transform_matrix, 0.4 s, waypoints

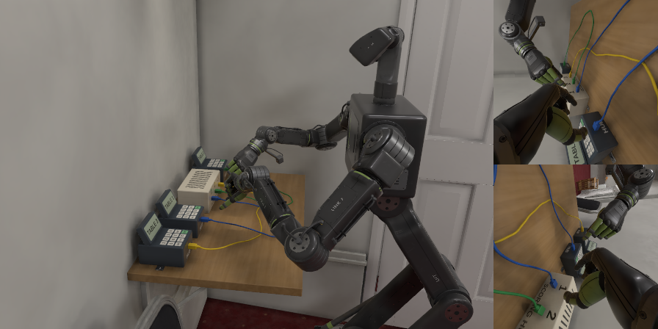R 500 -186 120, 71 1 -71, -1 100 0, 31, tips 15 15 125, 15 79 126, 6 43 75, -10 40 66, -21 39 60. L 490 -14 116, 69 -11 -71, 15 99 -1, 32, tips 15 -14 124, 15 -79 125, 6 -44 74, -10 -40 66, -21 -39 59. Base. Camera 297 1283 757, 9 -93 -36, -99 -10 1
right matrix: -0.708 -0.014 0.706 0.500 -0.011 1.000 0.009 -0.186 -0.706 -0.001 -0.708 0.120; gripper: 0.031; thumb: 0.015 0.015 0.125; index: 0.015 0.079 0.126; middle: 0.006 0.043 0.075; ring: -0.010 0.040 0.066; little: -0.021 0.039 0.060
left matrix: -0.703 0.153 0.694 0.490 0.103 0.988 -0.113 -0.014 -0.703 -0.008 -0.711 0.116; gripper: 0.032; thumb: 0.015 -0.014 0.124; index: 0.015 -0.079 0.125; middle: 0.006 -0.044 0.074; ring: -0.010 -0.040 0.066; little: -0.021 -0.039 0.059
base: 0.000 0.000 0.000

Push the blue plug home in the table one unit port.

right matrix: -0.714 -0.014 0.700 0.469 -0.013 1.000 0.007 -0.185 -0.700 -0.004 -0.714 0.152; thumb: 0.015 0.014 0.125; ring: -0.010 0.041 0.066; little: -0.021 0.039 0.059
left matrix: -0.705 0.153 0.692 0.459 0.104 0.988 -0.112 -0.014 -0.701 -0.007 -0.713 0.148; ring: -0.010 -0.040 0.065
